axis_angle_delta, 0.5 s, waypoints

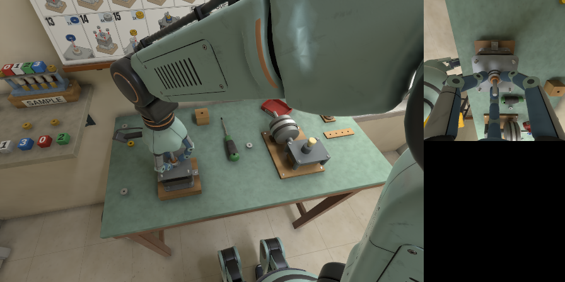R 328 244 134, 0 -1 -100, 86 -51 0, 26, tips 0 -21 147, 18 10 146, -18 10 146. Base. Camera 54 196 571, 57 -12 -81, -20 -98 0

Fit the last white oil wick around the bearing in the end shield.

position: 0.0 0.0 0.6; gripper: 3.2; thumb: 0.0 -0.3 0.0; index: 0.3 0.2 0.0; middle: -0.3 0.2 0.0
